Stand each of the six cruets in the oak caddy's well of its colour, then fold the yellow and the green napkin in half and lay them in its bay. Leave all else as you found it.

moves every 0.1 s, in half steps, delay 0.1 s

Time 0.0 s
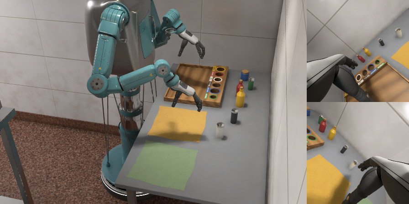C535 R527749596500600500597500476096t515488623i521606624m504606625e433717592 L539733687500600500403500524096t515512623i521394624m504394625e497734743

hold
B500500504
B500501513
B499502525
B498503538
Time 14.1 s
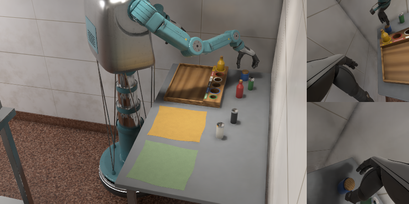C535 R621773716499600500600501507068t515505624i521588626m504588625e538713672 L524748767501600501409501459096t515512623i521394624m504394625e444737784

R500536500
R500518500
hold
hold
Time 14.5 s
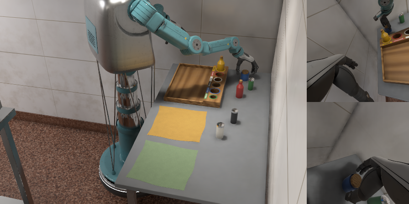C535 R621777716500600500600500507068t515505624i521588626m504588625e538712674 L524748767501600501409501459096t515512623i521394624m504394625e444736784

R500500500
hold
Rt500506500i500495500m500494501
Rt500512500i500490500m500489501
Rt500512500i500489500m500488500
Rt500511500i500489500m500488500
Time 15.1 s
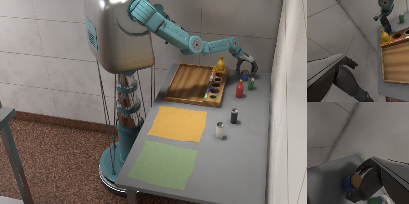C535 R621778716500600500600500507054t515512624i521581626m504581626e538712674 L524748767501600501409501459096t515512623i521394624m504394625e444736784

Rt500510500i500488500m500488500
Rt500501500i500494500m500495500
Ri500499500m500499500
Rt500510498i500495498m501498498
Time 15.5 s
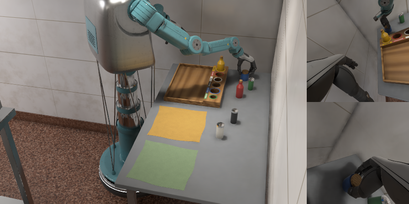C535 R621777716500600500600500507041t515516625i521573626m504572626e538712674 L524748767501600501409501459096t515512623i521394624m504394625e444736784

Rt501521496i500489497m501495498
Rt502527493i500484496m501492497
R498490498
R495474497502502500500t502527493i499482496m500489497
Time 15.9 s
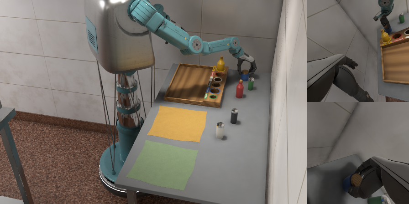C535 R621776716500600500600500507037t515520624i522572625m504572625e538713673 L524748767501600501409501459096t515512623i521394624m504394625e444737784

R483460485502506500500
R462452465500508500500t502526493e478532433
R442456449500510500500e468538417
R430468439500510500500
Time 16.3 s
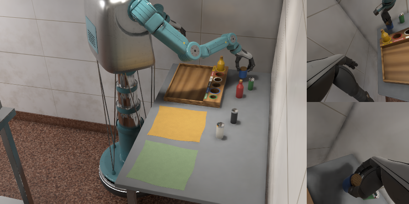C535 R614768710500600500600500502037t515519624i521572626m504571625e534719661 L524748767501600501409501459096t515512623i521394624m504394625e444736784

R425480434500510500500
R422484433498510500500
R422486433498510502500
R422488433500510502500
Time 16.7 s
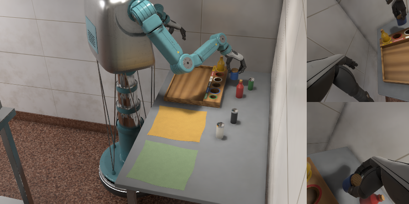C535 R598764696501600500600499495037t515519624i521572626m504571625e523725644 L524748767501600501409501459096t515512623i521394624m504394625e444736784

R422488431500510502500
R422486431500512500500e445500426
R422490433498512500500
R425498436498512502500
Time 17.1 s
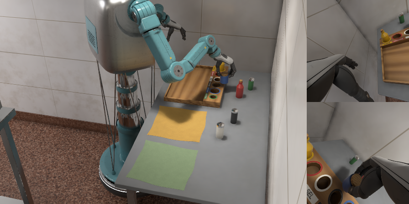C535 R582762682501600501599499487037t515519624i521572626m504571625e511726629 L524748767501600501409501459096t515512623i521394624m504394625e444736784

R440512447500510502500
R459526464500508500500
R480526482
R492514493
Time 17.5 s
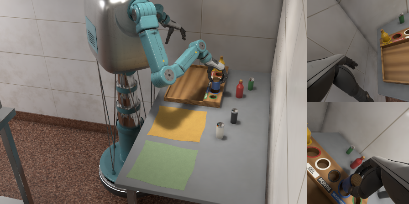C535 R572765674501600501598499482037t515519624i521572626m504571625e501725621 L524748767501600501409501459096t515512623i521394624m504394625e444736784

hold
hold
R500500500
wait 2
R500502502
R500504502
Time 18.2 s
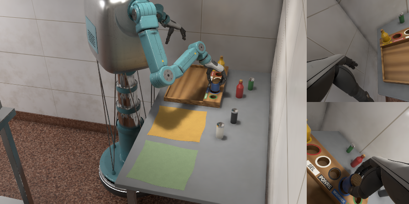C535 R572766674500600500598500482037t515519624i521572626m504571625e501725621 L524748767501600501409501459096t515512623i521394624m504394625e444736784

R500506502
R500508500
R498510500
R498512500t503527493
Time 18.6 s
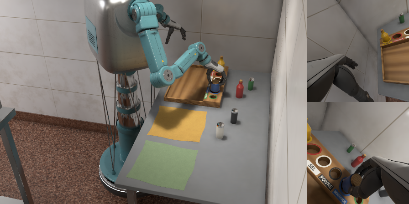C535 R572768674500600500598500482037t515519624i521572626m504571625e501726622 L524748767501600501409501459096t515512623i521394624m504394625e444736784

R500512500
R500510500
R500510500
R500510500
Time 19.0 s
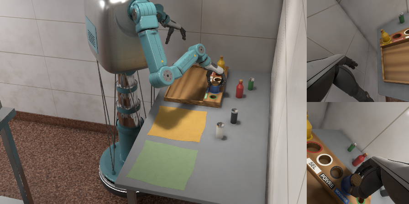C535 R572770674500600500598500482037t516519624i521572626m504571625e500726622 L524748767501600501409501459096t515512623i521394624m504394625e444736784

R500510500
R500510500
R500512500
R500512500
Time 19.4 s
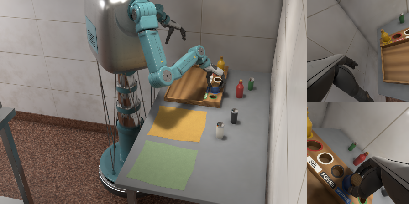C535 R572772674500600500598500482037t516519624i521572626m504571625e499727623 L524748767501600501409501459096t515512623i521394624m504394625e444736784

R500510500
R500510500
R500510500
R500508500
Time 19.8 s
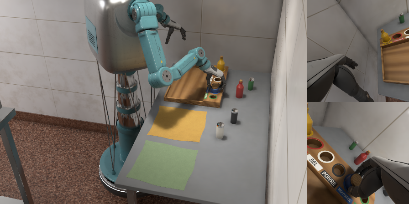C535 R572775674500600500598500482037t516519624i521572626m504571625e499727623 L524748767501600501409501459096t515512623i521394624m504394625e444736784

R500504500
hold
hold
R500502500500504500500t501514498i499491498m500495499
Rt500501500i500499500m500499500
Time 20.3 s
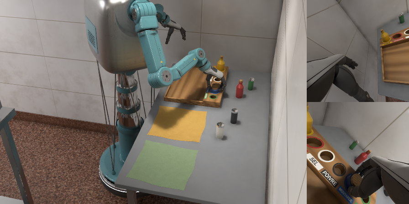C535 R572776674501600500598499480038t516518624i521572626m504571626e499727623 L524748767501600501409501459096t515512623i521394624m504394625e444736784

Rt500499500i500501500m500501500
R500498500t500499500i500502500m500502500
R499482496t500499500i500502500m500502500e509494492
R503462487500502500500t500498500i500502500m500503500e513488483
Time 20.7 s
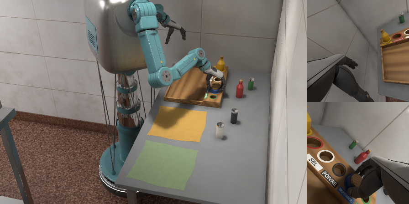C535 R572773674500600500598500480042t516516625i521574626m504574626e499727623 L524748767501600501409501459096t515512623i521394624m504394625e444737784

R512446461500508500500t500493500i500508500m500508500
R518444433500512502500t500488500i500513500m500513500
R522454411500512502500t500490500i500512500m500512500
R526468400498512500500
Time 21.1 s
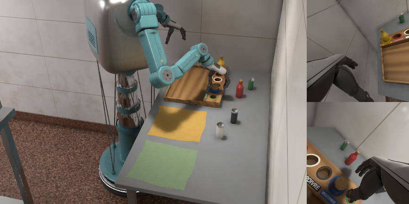C535 R575764662500600501596500473063t515507625i521586626m504585626e500721615 L524748767501600501409501459096t515512623i521394624m504394625e444737784

R529476396498512500500t500498500
R528478394498512500500e491454451
R528478392500512500500
R528478392500512500500
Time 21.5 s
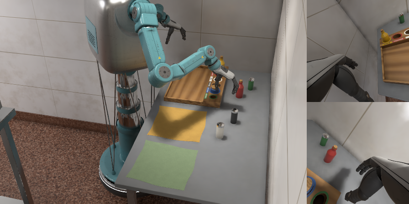C535 R581759639500600500594500465068t515505625i522588626m504588626e498712605 L524748767501600501409501459096t515512623i521394624m504394625e444736784

R527480396500512500500
R526480402498512500500
R521484418498510500500
R516488439498508500500
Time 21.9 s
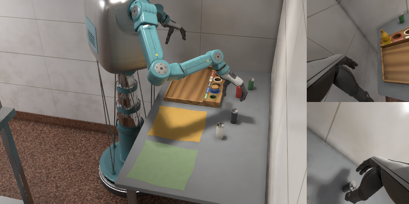C535 R587755619499600500591501458068t515505625i522588626m504588626e497706600 L524748767501600501409501459096t515512623i521394624m504394625e444736784

R507494468
hold
R500500500500500498500
hold
